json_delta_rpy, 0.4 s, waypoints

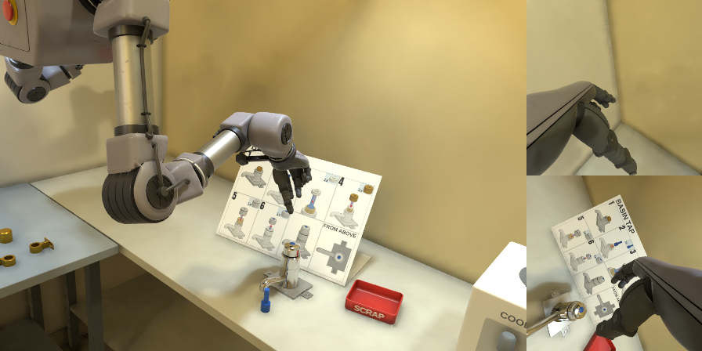R 387 -341 232, 17 -28 -94, 86 52 0, 74, tips 15 2 124, 25 91 126, 5 92 125, -11 40 66, -27 37 59. L 536 446 426, 46 -18 -87, -52 -85 -10, 96, tips 15 12 123, 26 -105 124, 5 -106 125, -16 -106 122, -40 -102 103. Base. Camera -436 -921 671, 72 59 -36, 66 -75 8

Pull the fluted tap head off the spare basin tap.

{"right": {"position": {"x": 2.5, "y": -7.6, "z": -58.9}, "rotation": {"roll": 0.9, "pitch": 0.2, "yaw": 5.6}, "grip": 0.62, "thumb": {"thumb_x": 0.0, "thumb_y": 8.1, "thumb_z": 0.0}, "index": {"index_x": -0.5, "index_y": -5.0, "index_z": -0.9}, "middle": {"middle_x": 0.0, "middle_y": -6.8, "middle_z": 0.0}, "ring": {"ring_x": 0.2, "ring_y": 0.0, "ring_z": -0.1}, "little": {"little_x": 0.1, "little_y": 0.0, "little_z": -0.1}}, "left": {"position": {"x": 0.2, "y": 0.3, "z": 0.3}}, "base": {"forward": -0.1, "left": -0.1, "turn_left": 0.0}}
